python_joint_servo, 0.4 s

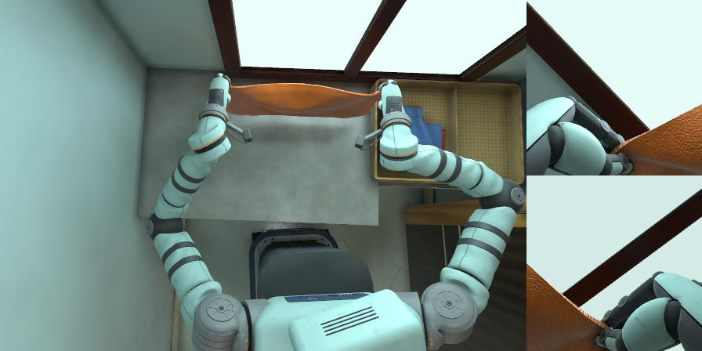R joints 65 54 -45 119 51 -107 100, 583 -176 1067, 49 -13 -86, 87 -4 50, 0, tips 13 32 104, 18 41 105, 4 38 105. L joints 47 37 -11 111 49 -91 61, 614 211 1068, 47 -10 -88, -88 2 -47, 0, tips 12 -31 105, 18 -42 106, 4 -40 106. Torso joints 243. Base. Camera 280 139 1989, 11 -1 -99, -5 -100 0
right.servo_j([1.136, 0.936, -0.792, 2.071, 0.891, -1.860, 1.745])
right.gripper.move(0.000)
right.move_thumb(0.013, 0.032, 0.104)
right.move_index(0.018, 0.041, 0.105)
right.move_middle(0.004, 0.038, 0.105)
left.servo_j([0.820, 0.654, -0.197, 1.933, 0.858, -1.588, 1.073])
left.gripper.move(0.000)
left.move_thumb(0.012, -0.031, 0.105)
left.move_index(0.018, -0.042, 0.106)
left.move_middle(0.004, -0.040, 0.106)
torso.move(0.243)
base.move(0.000, 0.000, 0.000)

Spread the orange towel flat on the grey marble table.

right.move_thumb(0.017, 0.066, 0.085)
right.move_index(0.015, 0.018, 0.091)
right.move_middle(0.005, 0.026, 0.098)
left.move_thumb(0.018, -0.069, 0.084)
left.move_index(0.015, -0.018, 0.092)
left.move_middle(0.005, -0.027, 0.098)
